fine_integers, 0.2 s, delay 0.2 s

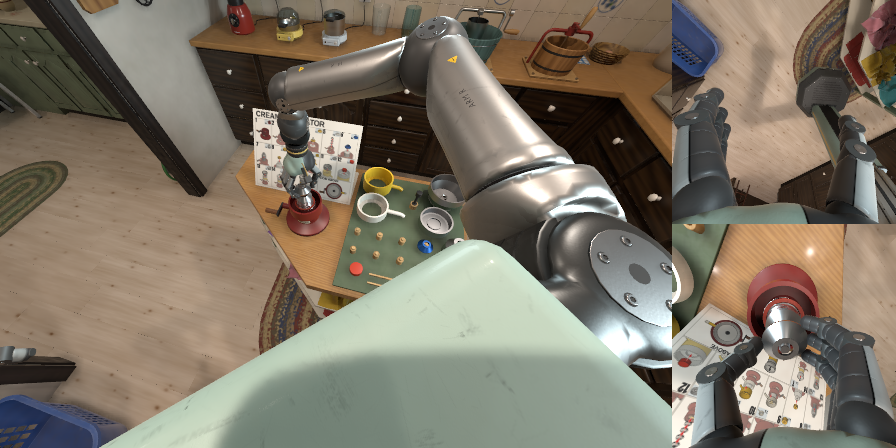R 607 -177 180, 0 2 -100, 4 100 2, 49, tips 0 -33 145, 23 27 146, 0 34 147, -23 28 146. L 348 439 364, 0 0 -100, 0 -100 0, 126, tips 0 76 145, 23 -74 147, 0 -74 147, -23 -74 147. Base. Head -29 57. Camera 116 -32 739, 47 -26 -84, -48 -88 0
60727,-17701,17992,646,31374,378,4911,0,-3307,14494,2303,2714,14617,0,3375,14698,-2303,2774,14605,34815,43891,36423,31395,5,-38,12610,0,7574,14486,2303,-7409,14653,0,-7409,14653,-2303,-7409,14653,0,0,0,-4998,10007

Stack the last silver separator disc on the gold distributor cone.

60736,-17767,15527,654,31341,449,3418,0,-2806,14394,2303,2682,14618,0,2597,14596,-2303,2752,14630,34819,43867,36432,31406,4,-23,12610,0,7574,14486,2303,-7409,14653,0,-7409,14653,-2303,-7409,14653,0,-3,2,-4992,10007
